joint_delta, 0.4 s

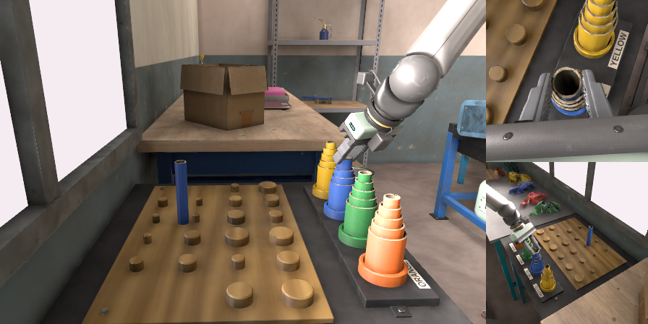R joints -21 16 -8 128 -58 44 125, 471 -37 144, 27 -57 -77, -91 -42 0, 31. Torso joints 469. Base. Camera 723 696 363, -4 -95 -30, -100 4 0

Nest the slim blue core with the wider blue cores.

R497513498505487488520497 B500500500
